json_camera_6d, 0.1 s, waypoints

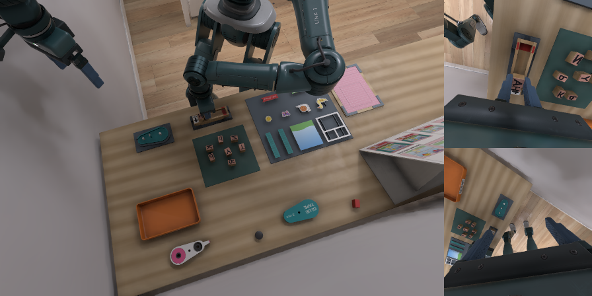R -346 -183 548, 4 36 93, -87 -45 22, 110. L -54 -125 780, 5 36 93, 30 89 -36, 23. Base. Camera 1532, -4 -36 -93
{"right": {"position": [-0.346, -0.183, 0.548], "rotation": [-0.496, 0.817, -0.295, -0.867, -0.449, 0.216], "gripper": 0.110}, "left": {"position": [-0.054, -0.125, 0.780], "rotation": [0.954, -0.293, 0.062, 0.296, 0.887, -0.355], "gripper": 0.023}, "base": [0.000, 0.000, 0.000]}

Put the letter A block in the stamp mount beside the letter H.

{"right": {"position": [-0.346, -0.183, 0.548], "rotation": [-0.496, 0.817, -0.295, -0.867, -0.448, 0.216], "gripper": 0.110}, "left": {"position": [-0.055, -0.124, 0.781], "rotation": [0.952, -0.300, 0.066, 0.303, 0.885, -0.354], "gripper": 0.014}, "base": [0.000, 0.000, 0.000]}
